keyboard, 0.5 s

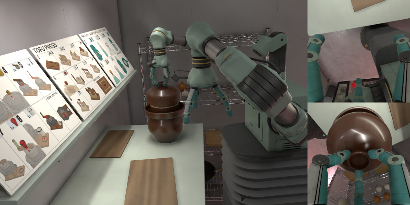R 13 389 1568, 1 100 1, -37 -1 93, 41, tips 0 -27 146, 25 15 146, -25 15 146. L 132 341 942, 0 100 0, -21 0 98, 142, tips 0 82 147, 71 -41 147, -71 -41 147. Base. Camera 1524, -3 30 95, 100 8 0

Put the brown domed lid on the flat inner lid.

R> f41 x15
